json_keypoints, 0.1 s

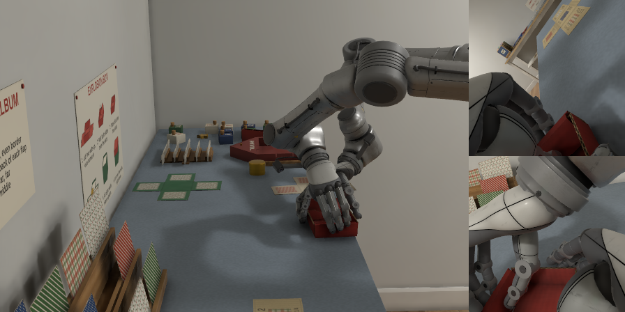R 552 -4 31, -2 75 -66, 100 3 0, 104, tips 9 -12 132, 25 116 133, 6 115 134, -11 115 130. L 552 63 28, -31 22 -92, 3 -97 -24, 12, tips 16 -36 133, 24 -64 135, 7 -65 135, -11 -66 131. Base. Camera 736 1537 591, 2 -97 -26, -100 -2 -3
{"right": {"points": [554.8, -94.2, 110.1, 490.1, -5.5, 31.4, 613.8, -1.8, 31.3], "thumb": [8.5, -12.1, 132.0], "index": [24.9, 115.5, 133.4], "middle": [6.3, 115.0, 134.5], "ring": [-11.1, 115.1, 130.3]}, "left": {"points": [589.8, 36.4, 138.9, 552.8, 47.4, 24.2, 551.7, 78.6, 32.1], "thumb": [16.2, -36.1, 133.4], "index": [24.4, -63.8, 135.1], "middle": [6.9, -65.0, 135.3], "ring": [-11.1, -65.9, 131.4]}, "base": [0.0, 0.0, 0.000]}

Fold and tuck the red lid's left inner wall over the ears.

{"right": {"points": [554.8, -93.8, 110.2, 490.2, -5.2, 31.5, 613.8, -1.5, 31.3], "thumb": [8.6, -12.3, 131.6], "index": [25.1, 114.4, 134.6], "middle": [6.2, 114.9, 134.5], "ring": [-11.0, 115.0, 130.4]}, "left": {"points": [589.8, 36.2, 138.6, 552.6, 53.5, 25.4, 551.9, 72.9, 30.3], "thumb": [18.2, -59.1, 124.4], "index": [23.4, -50.8, 130.1], "middle": [5.9, -56.1, 131.3], "ring": [-11.1, -63.0, 130.4]}}
